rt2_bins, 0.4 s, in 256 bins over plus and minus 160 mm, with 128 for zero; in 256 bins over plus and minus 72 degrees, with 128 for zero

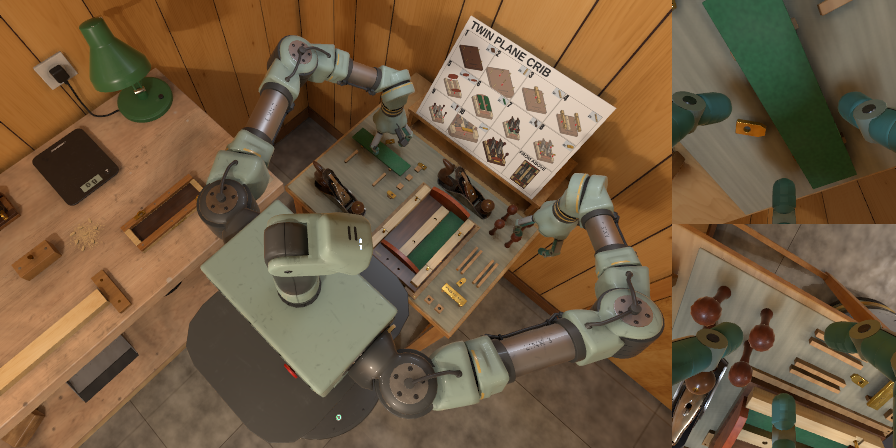R 578 -248 145, 0 0 -100, -100 1 0, 61, tips 0 -38 147, 33 19 147, -33 19 147. L 573 243 66, 0 0 -100, -100 -7 0, 78, tips 0 47 146, 40 -23 146, -41 -24 147. Base. Camera -53 -159 1153, 28 27 -92, 70 -72 0

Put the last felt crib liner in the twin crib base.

0 128 128 128 128 128 128 146 128 128 128 128 128 128 128 128 128 128 129 127 128 128 126 114 128 128 128 128 128 128 128 128 128 128 128 128
